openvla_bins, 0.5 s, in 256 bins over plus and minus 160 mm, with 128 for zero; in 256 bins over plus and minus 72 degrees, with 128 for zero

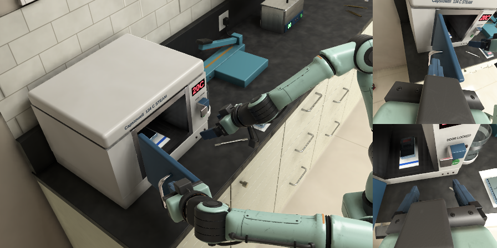R 87 8 1202, -55 22 81, 60 -57 56, 87. L -30 157 908, -35 -12 93, 89 -35 29, 0. Camera 1871, -8 -74 -67

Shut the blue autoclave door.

196 74 166 128 128 129 236 128 128 128 128 128 128 0
